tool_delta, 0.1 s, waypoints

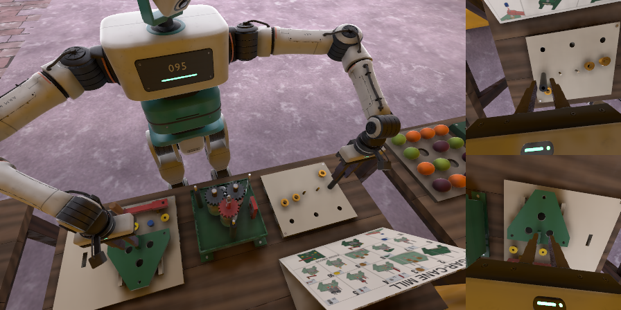R -310 687 154, 0 100 0, -97 0 -25, 28. L 412 659 390, 1 100 0, -97 1 -26, 35. Base. Camera 760, 1 81 59, 100 -2 0

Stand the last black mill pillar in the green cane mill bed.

R500499499500499500500 L500501500500500500465 B500500500
